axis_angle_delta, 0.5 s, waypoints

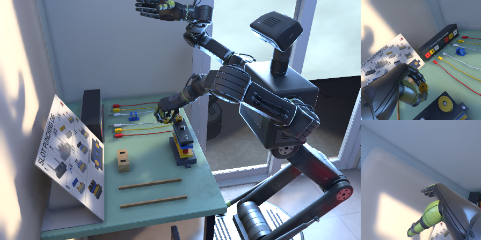R 468 -206 565, 84 51 17, 51 -86 2, 96, tips 15 -12 123, 21 106 124, 4 106 125, -13 107 122, -28 104 102. L 436 -82 145, 16 -14 -98, -96 20 -18, 21, tips 15 -26 124, 24 -63 125, 6 -61 125, -9 -41 57, -21 -41 52. Camera 608 1001 815, -18 -83 -52, -98 21 0

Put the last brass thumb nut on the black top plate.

right position: 0.1 -0.1 0.0; rotation: 0.63 0.66 -0.41 0.1
left position: -3.4 6.3 2.1; rotation: -0.10 0.15 0.98 37.8; gripper: 0.6; thumb: 0.1 -1.6 -0.4; index: -0.1 0.7 -0.2; middle: 0.0 0.7 -0.3; ring: -0.1 -0.3 -0.2; little: 0.0 0.0 0.0
